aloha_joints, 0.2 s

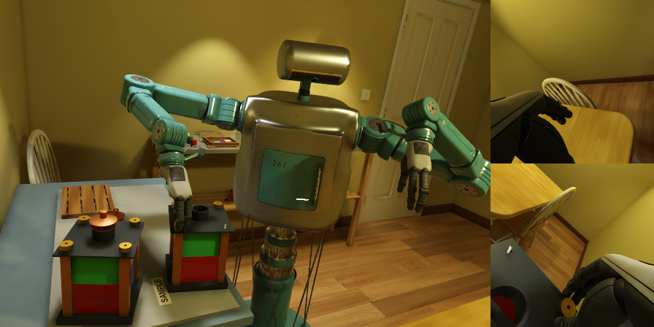R joints 123 65 -123 117 79 -42 27, 495 -252 980, -1 0 -100, 87 50 -1, 26, tips 15 27 124, 24 67 125, 6 67 125. L joints 61 65 -17 143 75 -109 58, 379 285 1100, 0 0 -100, -100 0 0, 96, tips 15 12 123, 21 -106 124, 4 -106 125. Torso joints 290. Base. Camera 1240 -11 1384, -95 -12 -29, -16 98 11
[1.058, 1.135, -0.294, 2.500, 1.316, -1.905, 1.010, 1.00, 0.015, 0.012, 0.123, 0.021, -0.106, 0.124, 0.004, -0.106, 0.125, 2.154, 1.127, -2.149, 2.043, 1.379, -0.741, 0.478, 0.27, 0.015, 0.027, 0.124, 0.024, 0.067, 0.125, 0.006, 0.067, 0.125, 0.290, 0.000, 0.000, 0.000]

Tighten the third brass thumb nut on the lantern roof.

[1.059, 1.135, -0.295, 2.499, 1.315, -1.905, 1.009, 1.00, 0.015, 0.012, 0.123, 0.021, -0.106, 0.124, 0.004, -0.106, 0.125, 2.092, 1.122, -2.087, 1.908, 1.777, -0.728, -0.170, 0.27, 0.015, 0.027, 0.125, 0.024, 0.067, 0.125, 0.006, 0.067, 0.125, 0.290, 0.000, 0.000, 0.000]
